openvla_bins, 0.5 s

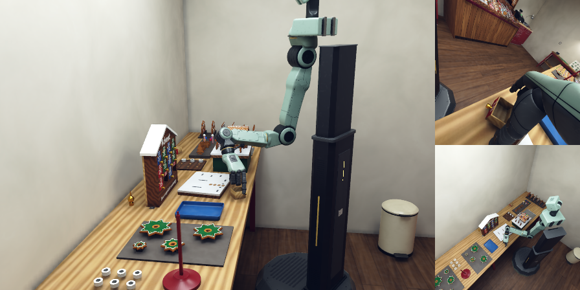R 100 202 1847, 3 96 29, 36 26 -90, 82, tips 20 -13 147, 19 125 148, 8 52 90, -13 48 80. Base. Camera 1611, -2 -96 -28

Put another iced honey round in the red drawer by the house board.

98 92 144 136 146 134 120 128 143 130 128 111 130 128 128 128 128 128 128 128 128 128
